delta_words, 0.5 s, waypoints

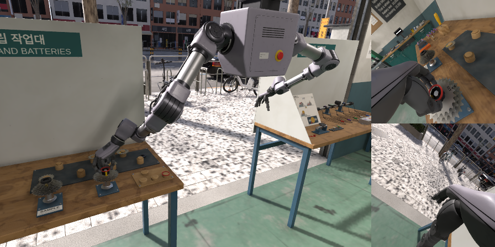R 578 419 1615, 0 100 0, -48 0 88, 96, tips 15 -12 123, 26 105 124, 5 106 125, -16 106 122, -40 102 103. L -363 557 932, -2 100 -1, 88 2 48, 37, tips 15 -20 124, 23 -72 125, 5 -72 125, -12 -43 56, -28 -41 51. Base. Camera 666, 1 33 94, 100 -3 0

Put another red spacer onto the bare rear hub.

R right 1 L down 2 close 15t501490498i499505499m500504499r500500500l500500500 B500500500
